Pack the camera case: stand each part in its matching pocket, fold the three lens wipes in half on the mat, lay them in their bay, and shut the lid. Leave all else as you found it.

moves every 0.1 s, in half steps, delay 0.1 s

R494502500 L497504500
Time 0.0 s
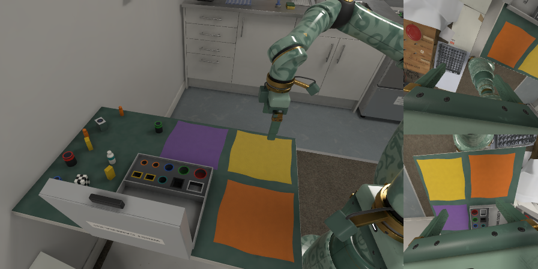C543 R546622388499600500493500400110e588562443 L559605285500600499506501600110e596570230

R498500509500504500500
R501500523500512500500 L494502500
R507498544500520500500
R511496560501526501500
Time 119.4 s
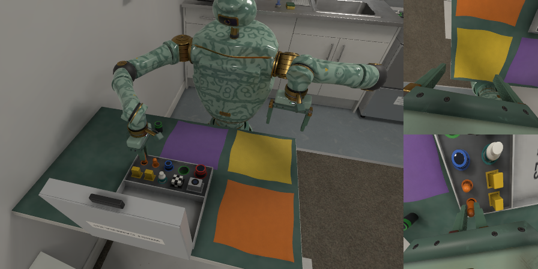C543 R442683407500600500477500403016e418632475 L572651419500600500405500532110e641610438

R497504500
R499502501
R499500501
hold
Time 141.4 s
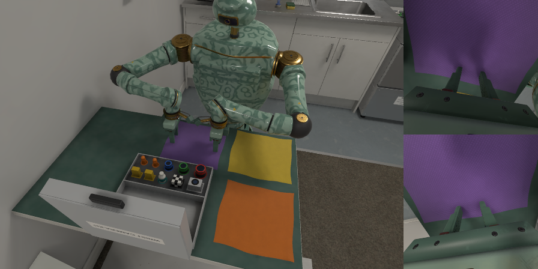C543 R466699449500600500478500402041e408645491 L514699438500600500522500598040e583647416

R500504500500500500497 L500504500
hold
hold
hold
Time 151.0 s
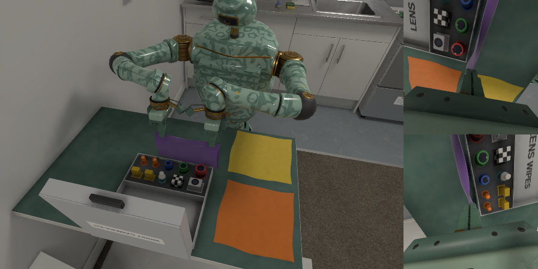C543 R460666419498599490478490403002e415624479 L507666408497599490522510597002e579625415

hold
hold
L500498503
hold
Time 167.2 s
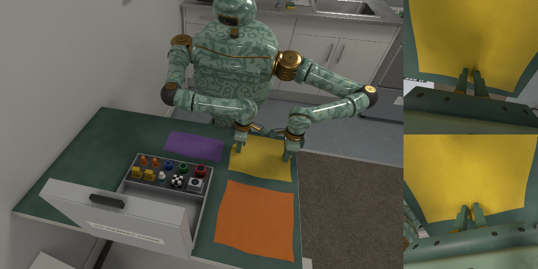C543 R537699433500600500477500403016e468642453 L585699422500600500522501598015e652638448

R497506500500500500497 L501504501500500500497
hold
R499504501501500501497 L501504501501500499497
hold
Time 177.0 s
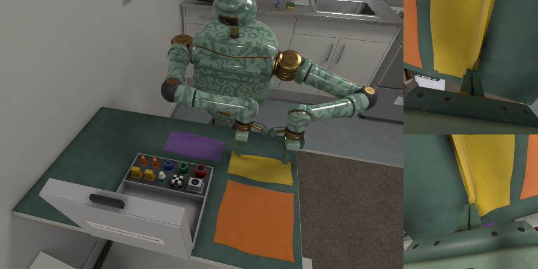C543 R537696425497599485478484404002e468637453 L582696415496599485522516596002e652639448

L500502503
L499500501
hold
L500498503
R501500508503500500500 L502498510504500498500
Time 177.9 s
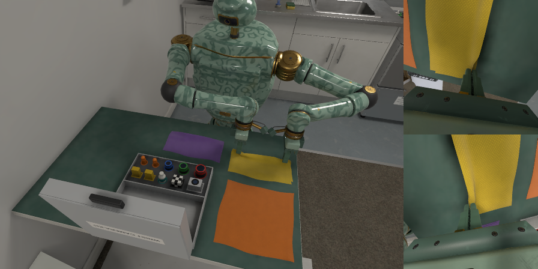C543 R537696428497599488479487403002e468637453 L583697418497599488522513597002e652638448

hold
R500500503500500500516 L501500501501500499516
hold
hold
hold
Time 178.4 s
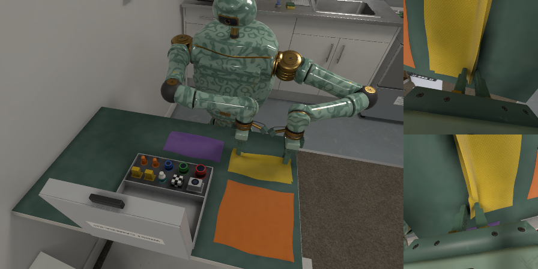C543 R537696428497599488479488403018e468637453 L583697418498599488522512597018e652638448

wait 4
R499484501503502500500 L500484503501500501500
R499468501506502500500 L501466501504500501500
R497452495508500497500e499480499 L501450496507500498500
R496440486510500498500e499472499 L498440485510500498500
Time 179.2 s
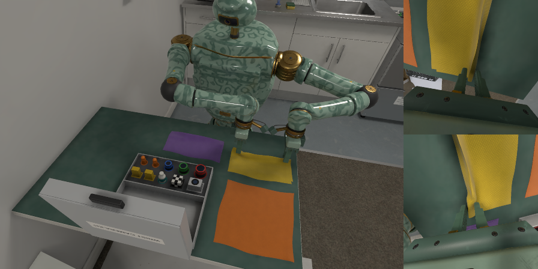C543 R537693428497599490478490403018e468635453 L583693418497599490522511597018e653637448

R494436476510500498500 L494436476510500498500
R495438472510500498500 L493440475510500498500
R494448476508500497500 L493450478510500498500
R495464485507500498500 L496464483
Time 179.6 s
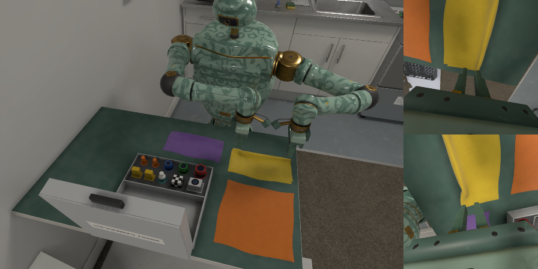C543 R536680424499600497478497403018e469628452 L582680413499600497522504597018e649635443

R497482492 L499480492
R500494497 L500494500501500499500
L499498501
hold
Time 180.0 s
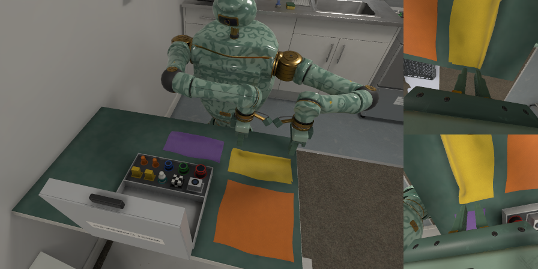C543 R535675421500600501478501402018e470625452 L582676411500600500522500597018e647634440

hold
L501500501
B501501503
B505503511
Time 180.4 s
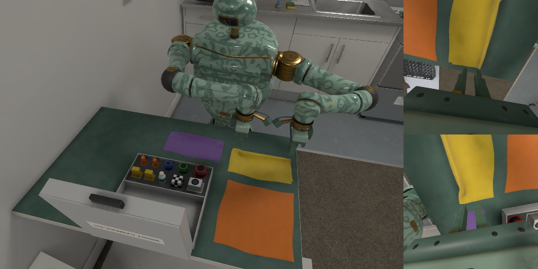C543 R535675421500600501478501402018e470625452 L582676411500600500522500597018e647634440

B510506522
B514510531
B517512538
B518512541
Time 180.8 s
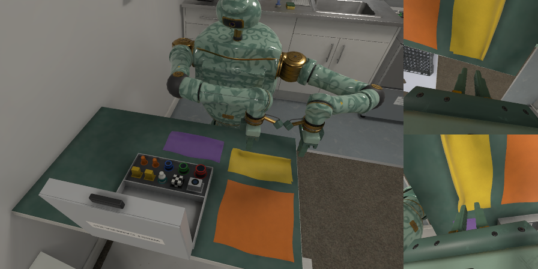C543 R545675416500600501485501401018e476625444 L593676409500600500515500599018e654634442

B518512540
B516511535
B512509527
B507505517
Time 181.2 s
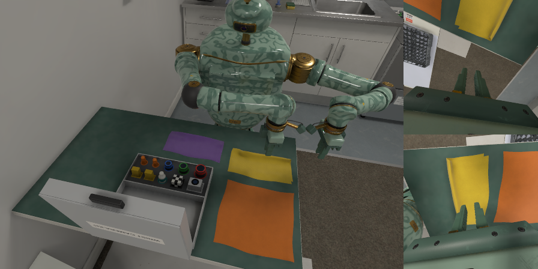C543 R562675408500600501496501400018e490625428 L610676407500600500504500600018e667634448

hold
hold
hold
hold
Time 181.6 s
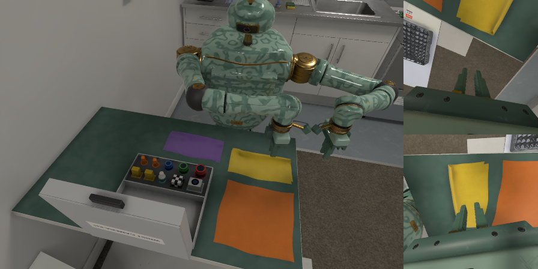C543 R564675408500600501498501400018e494625425 L612675407500600500502500600018e670634450

R491500489500502500522 L489500488500502500522
R477500477 L477500472
R462500461500504500500 L463500454500504500500
R455500452500506500500 L453500442500506500500
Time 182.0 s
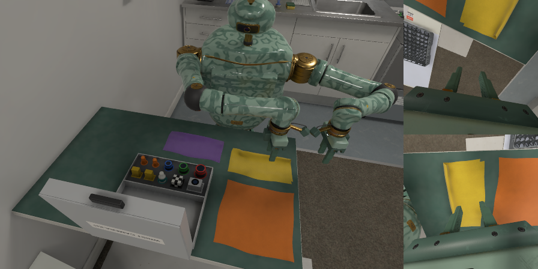C543 R561676404500600501497501400040e493625425 L609676403500600500503500600040e668634446

R450500448500508500500 L449500436500508500500
R449500449500508500500 L448500435499508499500
R450500448499506501500 L449500436497506500500
R450500448499506501500 L449500436497506500500
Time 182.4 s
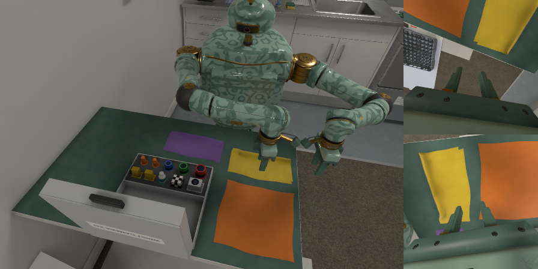C543 R550676393500600501492501400040e486624424 L598676389500600501509499600040e656636432

R452500449499508499500 L449500436499506501500
R450500448499508499500 L449500436499508501500
R450500448499506501500 L449500436497508500500
R450500448499506501500 L449500436497506500500
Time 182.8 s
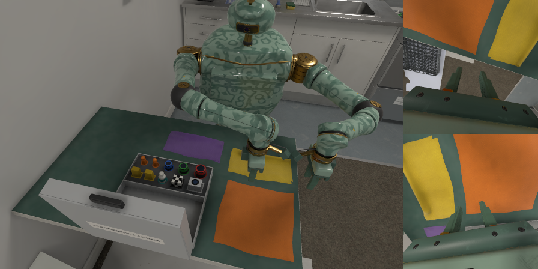C543 R540676381500600501486501401040e482624424 L587676375500600501514499599040e643637422

R450500448500506500500 L449500434497506500500
R450500448500506500500 L449500434499508499500
R450500448499508501500 L449500436497508500500
R453500450497508500500 L452500439497506500500
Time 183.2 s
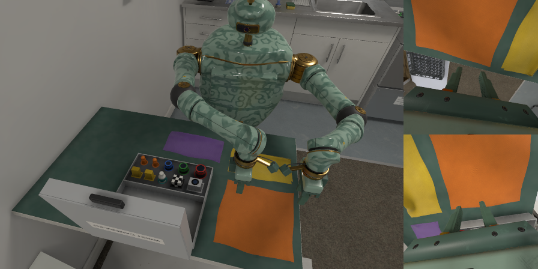C543 R529676369500600501482501402040e481623424 L576677360501600501519499598040e625637414

R464500460 L462500450497504500500
R474500472499504501500 L470498465497504500500
R486498485 L485498481
hold
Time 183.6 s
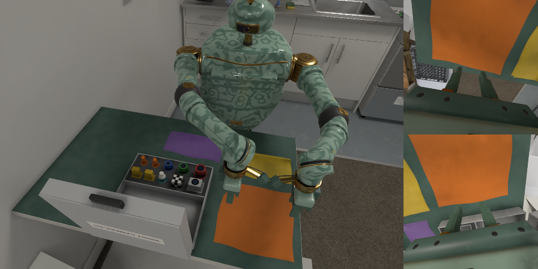C543 R521677361500600500478500403040e485624424 L568677351500600501522499597040e608635410

hold
hold
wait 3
L501498501
hold
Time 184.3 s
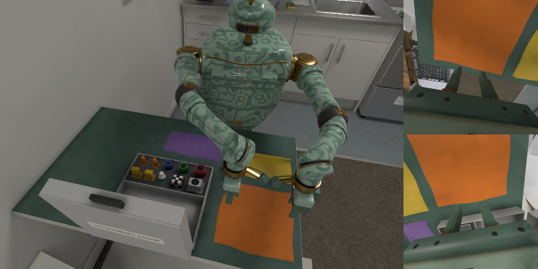C543 R521676361500600500478500403040e485624424 L568677350500600500522500598040e607635410

hold
hold
R500512503 L500512500
R500528503 L500528500
R500546503 L500546500
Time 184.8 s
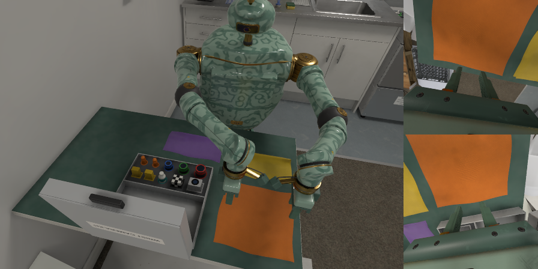C543 R521678361500600500477500403040e485624424 L569679350500600500522500598040e607636410

R500556503 L500556500
R502562504 L499562501
R502560504499498499500 L499560501
R500550503 L499550501501500501500
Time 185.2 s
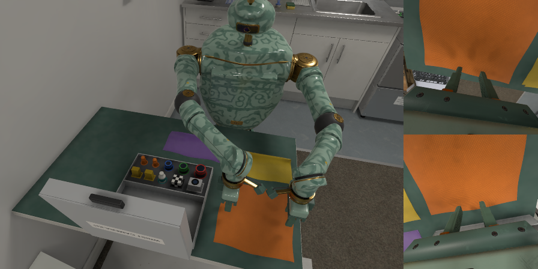C543 R521691362500600500478500403040e484631424 L568692350500600500522500598040e607642411

R499534501 L499534501
R500516503 L499516501
R501504501500500500500
hold
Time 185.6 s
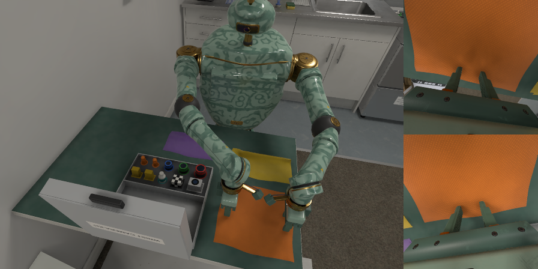C543 R521698362500600500478500402040e484635424 L568698350500600501522499598040e606646412

hold
L501500501
R500500503
R500502503 L501502501
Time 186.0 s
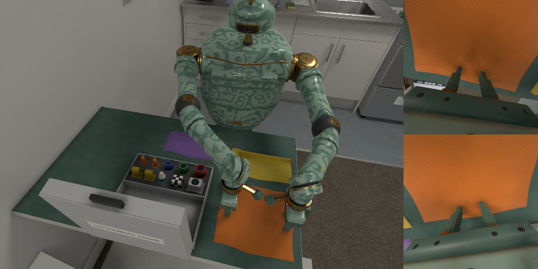C543 R521698362500600500478500402040e485636424 L568698350500600501522500598040e606646412

R500504500 L499504501
R500504500 L499504501
R501504501 L499504501
R500506500
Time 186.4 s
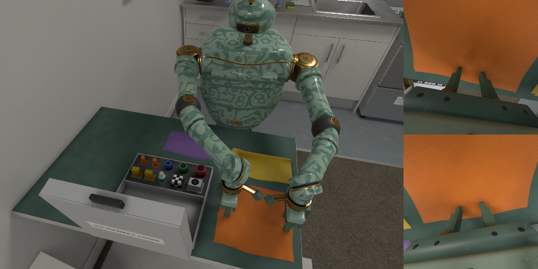C543 R521698362500600500478500402040e485636424 L568699350500600500522500598040e606647412

hold
R500504500
L499506501
hold
L499504501
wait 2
R500504500501500499497 L499504501500500500497
hold
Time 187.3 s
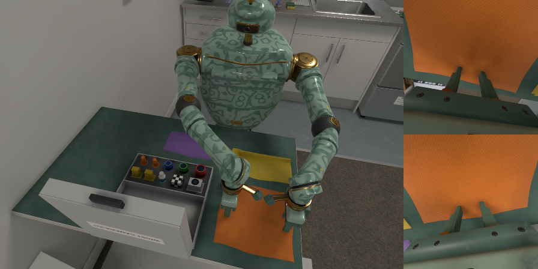C543 R521698362500600500478500402040e485636424 L568699350500600500522500598040e606647412

R500504503500500500497 L500504500503500500497
hold
R500504503500500500497 L500504503500500500497
hold
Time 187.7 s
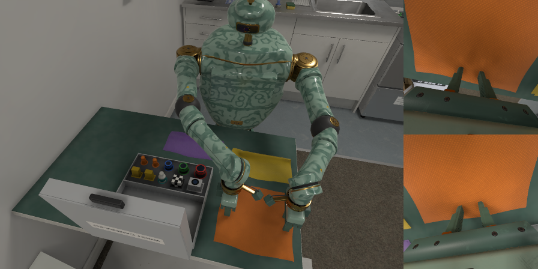C543 R521698362500600500478500402032e484636424 L568699350500600500522500598033e606647412

R500504500501500499497 L500504503500500500497
hold
R500504500500500500497 L500504500503500500497
hold
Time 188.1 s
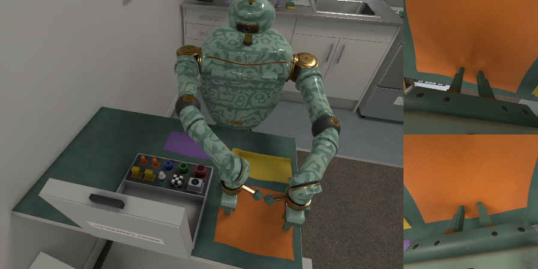C543 R521698362501600500478500402028e485636424 L568699350500600500522500598028e606647412

R499506501500500500497 L500504503500500500497
hold
R500504500501500501497 L501504501501500501497
hold
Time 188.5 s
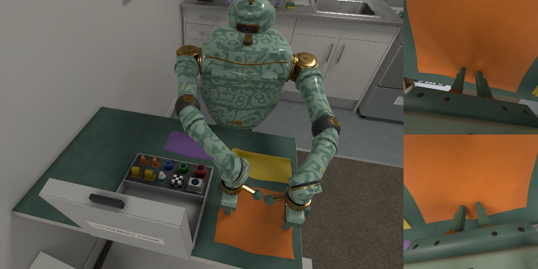C543 R521698362500600500478500402023e484636424 L568699350500600500522500598023e606647412

R500504500500500500497 L500504500500500500497
hold
R500504503500500500497 L500506503501500499497
hold
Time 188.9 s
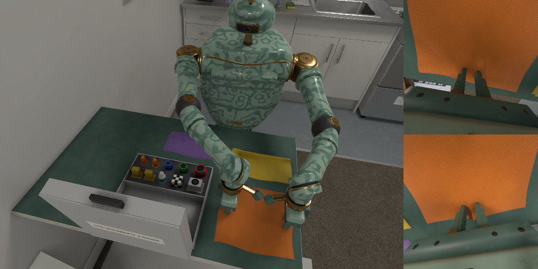C543 R521698362500600500478500402019e485636424 L568699350500600500522500598018e606647412

R500506500501500499497 L501504501501500501497
hold
R499504501500500500497 L501504501500500500497
hold
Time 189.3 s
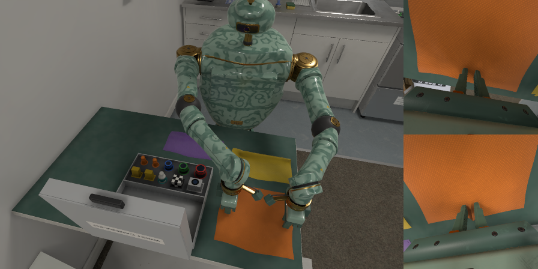C543 R521698362500600500478500402015e485636424 L568699350499600500522500598013e606647412

R500506503500500500497 L501506501501500499497
hold
R500504500501500501497 L501504501500500500497
hold
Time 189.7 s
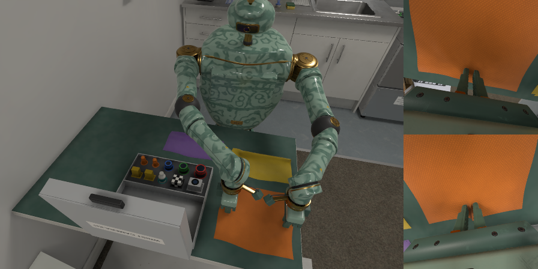C543 R521698362500600500479500402011e484636424 L568699350500600500522500598007e606647412

R499506501500502500497 L501506501503500500497
hold
R499504501 L499504501
L500504503500500500500
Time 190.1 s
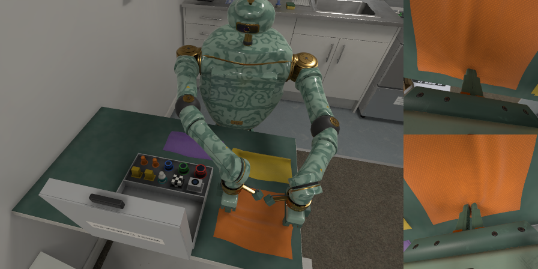C543 R521698362500600499478500402007e485636424 L568699350500600500522500598000e605647412

hold
R499506501
hold
R499504501
L501506501
hold
R499506501
L501504501
hold
hold
R499504501
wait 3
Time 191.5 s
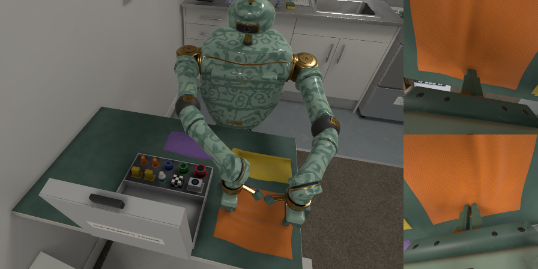C543 R521698362500600499478500402007e485636424 L568699350500600500522500598000e606647412

R499506501
L501506501
hold
R499504501
L501504501
R499506501
hold
hold
R499504501
L501506501
R499506501
hold
L501504501
hold
R499504501
hold
L501506501
R499506501
L501504501
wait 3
R499504501501500501497
hold
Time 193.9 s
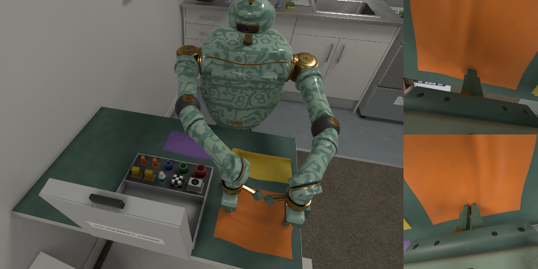C543 R521698362500600500478500402005e485636424 L568699350500600500522500598000e606647412

R499506501500500500500
hold
hold
R499504501
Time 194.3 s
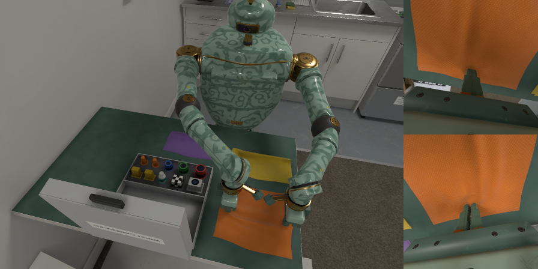C543 R522698362500600499478500402005e484636424 L568699350500600500522500598000e606647412

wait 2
L500496500
L501492501
L501490501
L501492501
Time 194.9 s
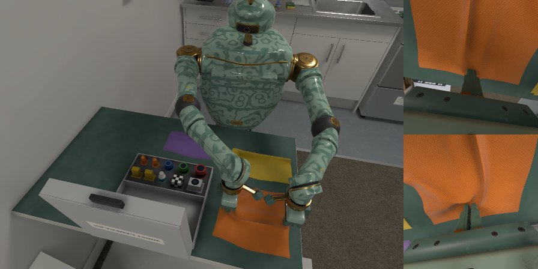C543 R521698362500600500478500402004e484636424 L568698350500600500522500598000e606646412

L500494500
hold
R499504501501500499497
hold
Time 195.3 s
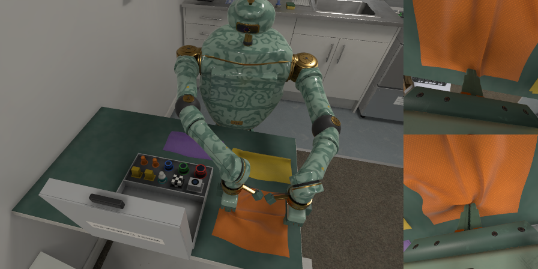C543 R521698362500600500478500402002e484636424 L569697350500600500522500598000e606646412

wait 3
L499500501
hold
L499500501
hold
hold
L500500500500500500540
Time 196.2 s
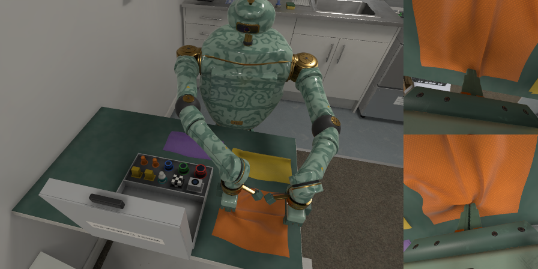C543 R521698362501600500478500402002e484636424 L568697350500600500522500598000e606646412

L501500499500500500540
L503500500500500500533
hold
hold
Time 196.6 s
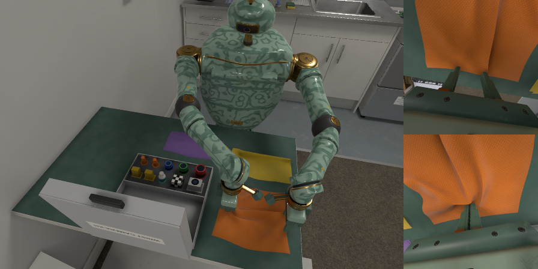C543 R521698362501600500478500402002e485636424 L569697350500600500522500598049e606646412

hold
L501492501500500500506
L500488503
L493486507
L485488511
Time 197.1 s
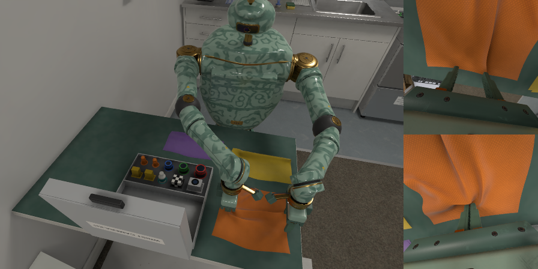C543 R521698362501600500478500402002e485636424 L569696350500600500522500598055e607646412

L480494514
L477500514
L481508512
L486512509
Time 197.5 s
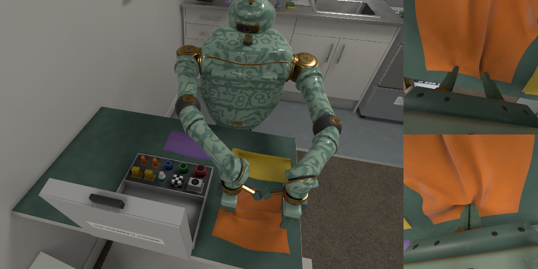C543 R521698362501600500478500402002e485636424 L565695353500600500522500598055e606646412

L493516505
L499514501
hold
L500502500
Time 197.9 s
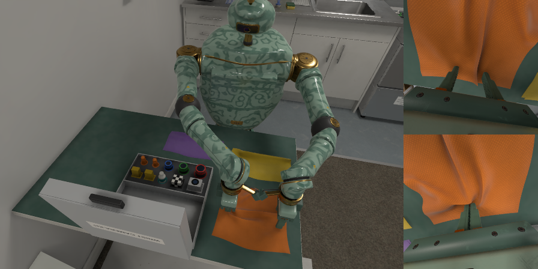C543 R521698362501600500478500402002e485636424 L563698354500600500522500598055e606648412

hold
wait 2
L500500500
L500502500
L499504501
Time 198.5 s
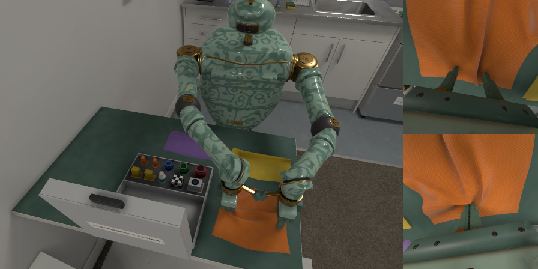C543 R521698362501600500478500402002e485636424 L563698354500600500522500598055e606648412

L499506501
L501506501
L501506501500500500500
hold
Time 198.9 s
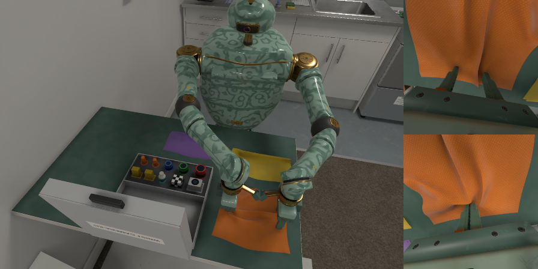C543 R521698362501600500478500402002e485636424 L563699354500600500522500598055e606648412

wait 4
L499504501
hold
hold
L501504501500500500497
hold
L500506500500500500497
L500506500
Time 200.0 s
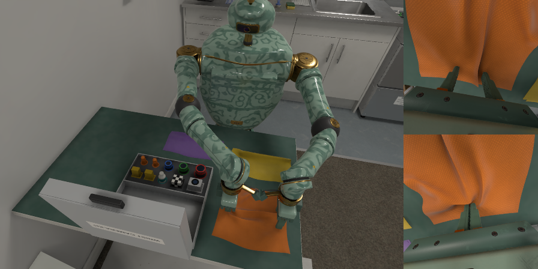C543 R521698362501600500478500402002e485636424 L563699354500600500522500598052e606648412

L500504500500500500497
R499504501501500501500
L500504500500500500497
hold
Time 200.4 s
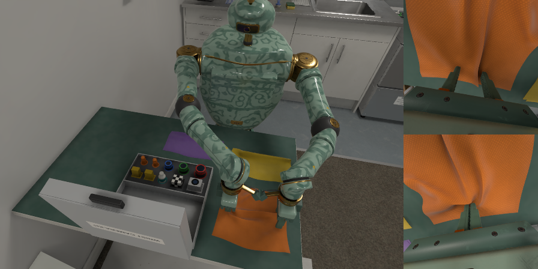C543 R521698362501600500478500402002e485636424 L563699354500600500522500598048e606648412

L501506501500500500497
hold
L500504500500500500497
hold
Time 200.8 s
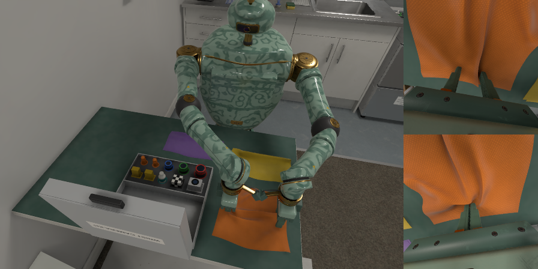C543 R521698362500600500478500402002e485636424 L563699354500600500522500598043e606648412

L500506500500500500497
hold
L501504501500500500497
hold
